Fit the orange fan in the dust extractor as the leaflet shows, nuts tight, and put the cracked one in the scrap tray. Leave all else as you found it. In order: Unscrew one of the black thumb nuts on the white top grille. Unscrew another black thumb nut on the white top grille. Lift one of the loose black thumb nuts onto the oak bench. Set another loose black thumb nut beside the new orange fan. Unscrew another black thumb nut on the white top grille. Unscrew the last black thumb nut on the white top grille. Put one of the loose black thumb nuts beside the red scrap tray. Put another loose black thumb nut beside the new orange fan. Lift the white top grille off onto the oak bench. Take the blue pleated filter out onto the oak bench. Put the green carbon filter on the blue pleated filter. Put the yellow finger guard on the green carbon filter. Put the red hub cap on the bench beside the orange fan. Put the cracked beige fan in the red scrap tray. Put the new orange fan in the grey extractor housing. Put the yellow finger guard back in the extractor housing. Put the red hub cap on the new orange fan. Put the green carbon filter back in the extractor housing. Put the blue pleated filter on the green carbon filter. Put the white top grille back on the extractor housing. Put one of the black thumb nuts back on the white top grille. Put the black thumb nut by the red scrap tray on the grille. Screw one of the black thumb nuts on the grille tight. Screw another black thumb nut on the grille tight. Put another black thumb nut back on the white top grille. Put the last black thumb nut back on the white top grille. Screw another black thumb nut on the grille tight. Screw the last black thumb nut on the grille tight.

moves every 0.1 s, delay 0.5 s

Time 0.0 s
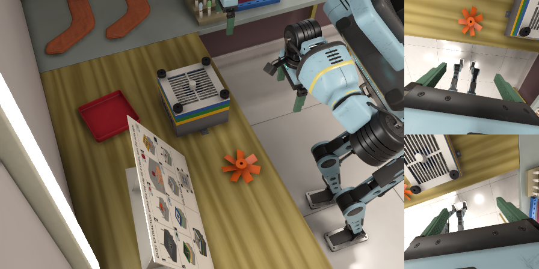C554 R526745544500600499473500596110e584696595 L568740459500600500473500596110e604699393

hold
R500501500 L500501500
Re500498500 Le500498499
R500501500e500495501 Le500496499
Re499492501 Le500493499
Re499490501 Le500492498
Re499488501 L500501500e500490498
R500502500e499486501 Le500490498
Re499485501 Le500488498
Re499485500 Le500488499
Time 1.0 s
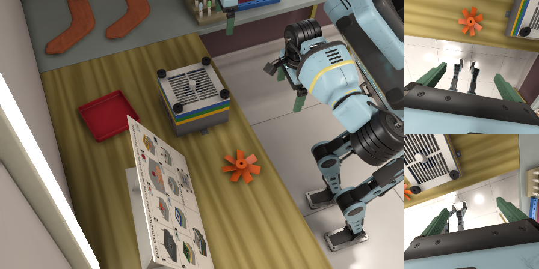C554 R526745544500600499473500596110e584695595 L568740459500600500473500596110e604698392

R500500500e499485500 Le501488499
Re499486499 Le501489499
R500499500e499487499 L500499500e501489500
Re499489499 Le501491500
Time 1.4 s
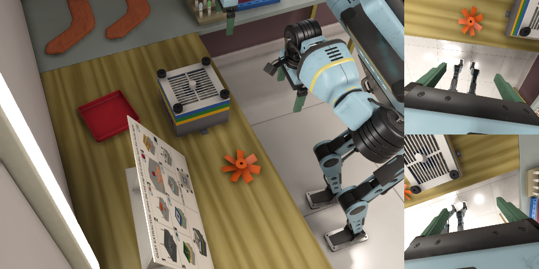C554 R526746544500600499473500596110e584689596 L568740459500600500473500596110e604694392

R500499500
R500499500e500494500 L500500500e501495500
hold
hold
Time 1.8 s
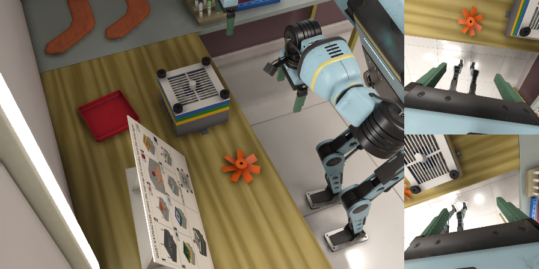C554 R526746544500600499473500596110e584683596 L568740459500600500473500596110e605689391

hold
hold
hold
hold
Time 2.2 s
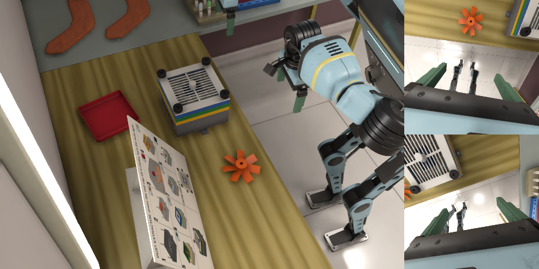C554 R526745544500600499473500596110e583679595 L568740458500600500473500596110e605685392

R500499501
R501499504
R502498508501501500500
R503497512501502500500
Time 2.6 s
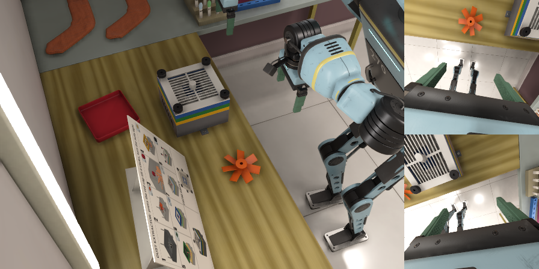C554 R526746544500600499473500596110e583679595 L568740459500600500473500596110e605686391

R504496516501503501500e510498509
R505496520501503501500e512498511
R506495522501504500500e513499513
R508495524501504500500e514500514
R510497527501504499500e517502517
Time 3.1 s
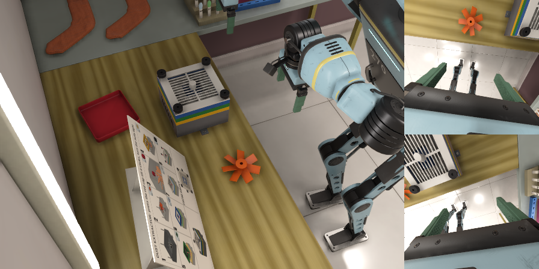C554 R527745546500600500473500596110e584679596 L568740459500600500473500596110e605686391

R512498528501505499500e518505518
R514499528500505499500e520506519
R517502528500505499500e521508520
R518503526499504498500e521510520
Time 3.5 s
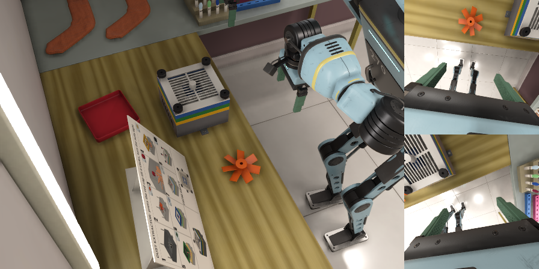C554 R529743555499600501479498598110e590679603 L568740459500600500473500596110e605686391

R520505524498504498500e521514520
R520508521498503497500e520517519
R521511516497502497500e518521518
R522513511497501497500e516523516
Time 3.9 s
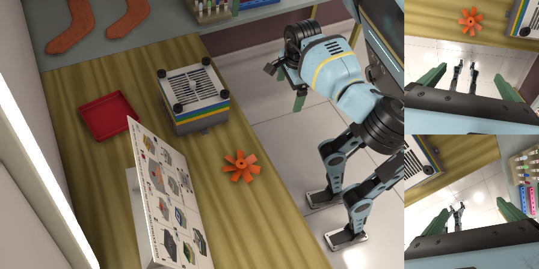C554 R534743566500600502485498599110e597681609 L568740459500600500473500596110e605686391

R521515506496500497500e513527514
R520517501496499496500e511531513
R519517495495497496500e508530510
R518517489495496496500e504531507
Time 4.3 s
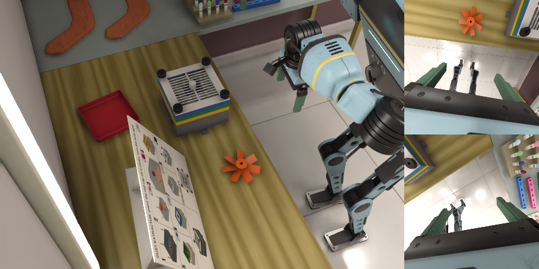C554 R543745577503600499491502600110e608689620 L568740459500600500473500596110e605686391

R517516484495494497500e500533504
R516515480495492498500e497534502 Le500500500
R514513476495491498500e493531498
R513512472496489498500e489533496
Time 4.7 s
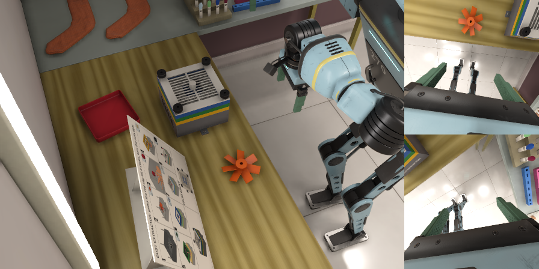C554 R551751579507600493491507599110e612699624 L568740459500600500473500596110e605686391

R511509470497488499500e484532492 L500499500
R509506469497488501500e482527489
R508505468498487501500e480524488
R508501468498486502500e478520485
